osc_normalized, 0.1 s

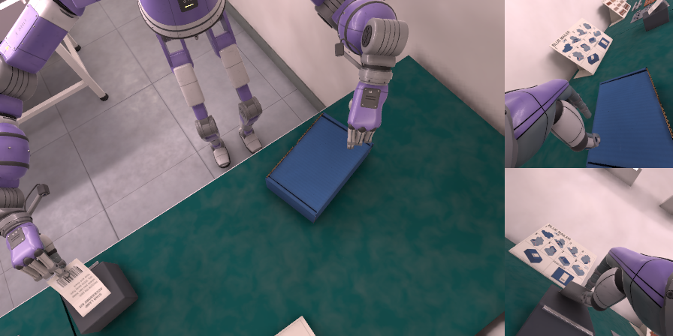R 599 -505 133, 68 22 -70, 67 21 72, 0, tips 15 40 123, 17 53 124, 7 45 64, -10 42 57. L 580 215 143, 11 -8 -99, -80 59 -14, 18, tips 15 -24 124, 15 -70 125, 6 -44 74, -10 -40 66. Base. Camera 841 -72 830, -39 6 -92, 39 92 -10

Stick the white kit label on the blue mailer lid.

[0.001, 0.002, 0.064, 0.000, 0.000, 0.000, 1.00, 0.000, 0.000, 0.000, 0.000, 0.000, 0.000, 0.000, 0.000, 0.000, 0.000, 0.000, 0.000, 0.000, 0.000, 0.000, 0.000, 0.000, 0.000, 0.62, 0.000, 0.000, 0.000, 0.000, 0.000, 0.000, 0.000, 0.000, 0.000, 0.000, 0.000, 0.000, 0.000, 0.000, 0.000]
